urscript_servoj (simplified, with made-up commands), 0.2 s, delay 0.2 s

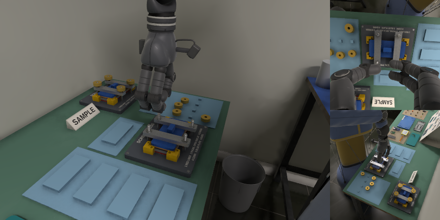R joints 116 9 -104 122 -68 16 74, 525 116 904, -1 0 -100, -64 77 0, 18, tips 0 -21 159, 15 19 160, -15 20 161. Torso joints 562. Camera 114 341 1157, 75 -44 -50, -49 -87 4
servoj([2.0191, 0.1579, -1.8184, 2.1354, -1.1867, 0.2835, 1.2857])
rq_move(226)
set_thumb([0.000, -0.021, 0.159])
set_index([0.015, 0.019, 0.160])
set_middle([-0.015, 0.020, 0.161])
set_torso([0.562])

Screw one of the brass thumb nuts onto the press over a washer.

rq_move(12)
set_thumb([0.000, -0.086, 0.179])
set_index([0.015, 0.085, 0.180])
set_middle([-0.015, 0.084, 0.180])
